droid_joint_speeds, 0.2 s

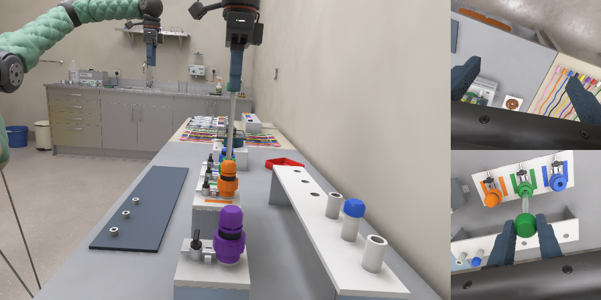R joints 108 45 -90 96 -76 101 -120, 795 -229 320, 0 0 -100, 13 99 0, 26. L joints -8 118 27 121 -58 89 -140, 557 417 364, 0 0 -100, 0 100 0, 110. Torso joints 572. Base. Camera 701 -782 335, 15 95 -26, 99 -13 7

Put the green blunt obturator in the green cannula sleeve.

[-0.13, 0.05, -0.03, 0.09, -0.10, -0.12, 0.02, 0.99, 0.00, 0.00, 0.00, 0.00, 0.00, 0.00, 0.00, 0.00, 0.000, 0.000, 0.000, 0.00]
